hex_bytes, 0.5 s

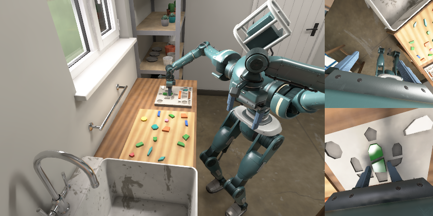R 41 842 1397, 1 100 0, 15 -1 99, 46. L 271 436 551, 0 100 0, -44 0 90, 110. Base. Camera 887, -2 58 81, 100 3 0

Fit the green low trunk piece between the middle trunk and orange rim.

7515CA6BC8028086F6954800800800800800800000800800800
